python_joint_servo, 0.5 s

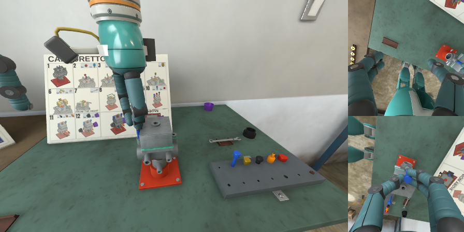R joints 94 29 -73 97 -92 90 -114, 400 29 169, 0 0 -100, 94 35 0, 4, tips 0 -10 145, 12 10 146, -12 12 146. L joints 85 79 -66 125 -81 87 -5, 369 239 221, 1 -1 -100, 35 -94 1, 95, tips 0 56 146, 12 -55 147, -12 -56 147. Torso joints 481. Base. Head -9 29. Camera 198 -13 283, 87 -13 -48, -15 -99 0
right.servo_j([1.635, 0.512, -1.268, 1.695, -1.599, 1.568, -1.989])
right.gripper.move(0.004)
right.move_thumb(0.000, -0.010, 0.145)
right.move_index(0.012, 0.010, 0.146)
right.move_middle(-0.012, 0.012, 0.146)
left.servo_j([1.487, 1.382, -1.159, 2.176, -1.413, 1.525, -0.079])
left.gripper.move(0.095)
left.move_thumb(0.000, 0.056, 0.146)
left.move_index(0.012, -0.055, 0.147)
left.move_middle(-0.012, -0.056, 0.147)
torso.move(0.481)
base.move(0.000, 0.000, 0.000)
head.move(-0.150, 0.500)

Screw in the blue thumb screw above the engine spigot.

right.servo_j([1.625, 0.507, -1.256, 1.694, -1.613, 1.573, -0.858])
right.gripper.move(0.000)
right.move_thumb(0.000, 0.014, 0.131)
right.move_index(0.012, -0.008, 0.138)
right.move_middle(-0.012, -0.007, 0.137)
left.servo_j([1.487, 1.380, -1.160, 2.175, -1.413, 1.525, -0.078])
head.move(-0.147, 0.499)
